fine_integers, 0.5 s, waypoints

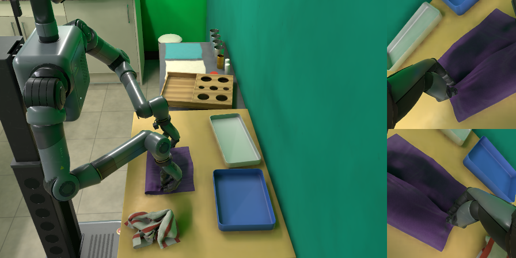R 405 -132 26, -41 1 -91, 91 -2 -41, 0, tips 16 38 124, 24 49 125, 6 48 125, -13 48 121. L 406 84 29, -41 0 -91, -91 1 41, 0, tips 16 -36 123, 24 -48 124, 6 -47 124, -13 -48 121. Base. Camera 425 -1170 1077, 7 80 -60, 100 -8 1
40478,-13195,2630,-20062,-19681,4184,0,1588,3842,12422,2367,4932,12452,560,4847,12548,-1263,4776,12080,40636,8356,2875,19751,-20003,-4251,0,1648,-3586,12342,2359,-4848,12428,560,-4719,12398,-1262,-4765,12109,0,0,0

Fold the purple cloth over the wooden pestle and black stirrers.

40779,-13216,2743,-20089,-19696,4156,0,1688,3942,12322,2367,5332,12552,560,5547,12548,-1363,5576,12180,40886,8358,2962,19774,-20011,-4239,0,1748,-3686,12242,2459,-5548,12628,560,-5619,12498,-1362,-5865,12209,5,1,-1
